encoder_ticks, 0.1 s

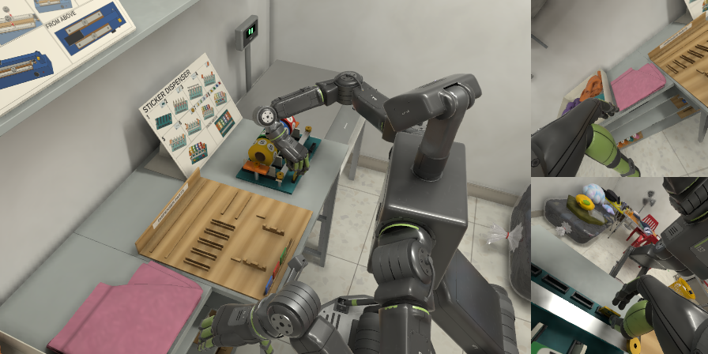R joints 88 49 -97 91 119 -107 -128, 379 -263 840, -3 1 -100, -99 12 4, 16, tips 15 31 124, 24 62 126, 7 62 126, -10 41 64, -22 41 58. L joints 139 106 -98 125 -90 95 -161, 311 439 1020, -1 0 -100, -100 0 1, 96, tips 15 12 123, 21 -106 124, 4 -106 125, -13 -107 122, -28 -104 102. Torso joints 324. Base. Camera 147 783 1792, 23 -70 -68, -95 -31 0
3053,2605,948,3087,3404,832,590,16,15,31,124,24,62,126,7,62,126,-10,41,64,-22,41,58,3626,3256,936,3467,1020,3131,214,96,15,12,123,21,-106,124,4,-106,125,-13,-107,122,-28,-104,102,324,0,0,2048

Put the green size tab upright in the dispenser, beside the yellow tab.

3077,2574,955,3116,3444,841,655,17,15,31,125,23,63,126,7,61,126,-10,40,66,-22,40,59,3626,3256,936,3467,1020,3131,214,96,15,12,123,21,-106,124,4,-106,125,-13,-107,122,-28,-104,102,323,0,0,2048
